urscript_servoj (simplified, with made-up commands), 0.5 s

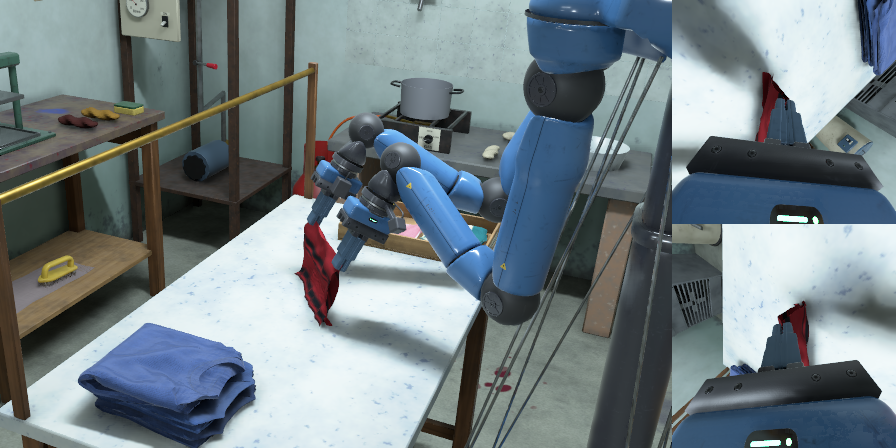R joints -16 16 105 10 -94 -109, 575 -36 129, 37 29 -88, -70 -54 -47, 2. L joints -27 0 126 -27 -111 -38, 442 138 130, 37 29 -88, 69 54 47, 2. Torso joints 670. Base. Camera -20 1340 759, 34 -86 -39, -92 -39 5
right: servoj([-0.2725, 0.2789, 1.8265, 0.1805, -1.6467, -1.9048])
right: rq_move(250)
left: servoj([-0.4741, -0.0083, 2.2040, -0.4765, -1.9345, -0.6636])
left: rq_move(250)
set_torso([0.670])
set_base([0.000, 0.000, 0.0000])

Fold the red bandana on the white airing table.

right: servoj([-0.2332, 0.1570, 1.9109, 0.1973, -1.6171, -1.9452])
right: rq_move(255)
left: servoj([-0.5973, -0.0841, 2.1952, -0.4946, -1.9080, -0.5247])
left: rq_move(255)
set_base([0.000, 0.000, 0.0003])
